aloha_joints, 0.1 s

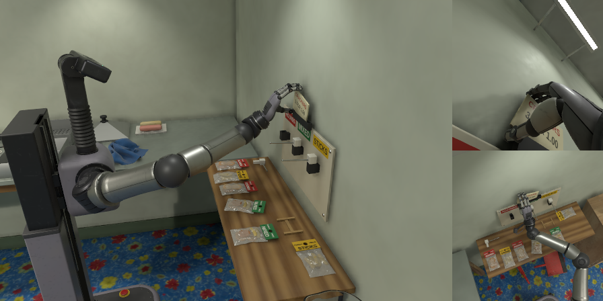R joints 118 35 68 76 -24 55 -47, 715 -149 358, 100 -1 2, -2 -17 99, 73, tips 12 -4 105, 17 82 105, 3 81 105, -10 82 102. Torso joints 583. Base. Camera 215 -1166 688, 23 88 -41, 96 -26 -2
[2.062, 0.602, 1.186, 1.322, -0.412, 0.967, -0.822, 0.90, 0.012, -0.004, 0.105, 0.017, 0.082, 0.105, 0.003, 0.081, 0.105, -0.010, 0.082, 0.102, 0.583, 0.000, 0.000, 0.000]

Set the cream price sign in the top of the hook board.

[2.062, 0.602, 1.186, 1.322, -0.412, 0.967, -0.822, 0.98, 0.013, -0.005, 0.105, 0.017, 0.085, 0.105, 0.003, 0.086, 0.105, -0.010, 0.086, 0.102, 0.583, 0.000, 0.000, 0.000]
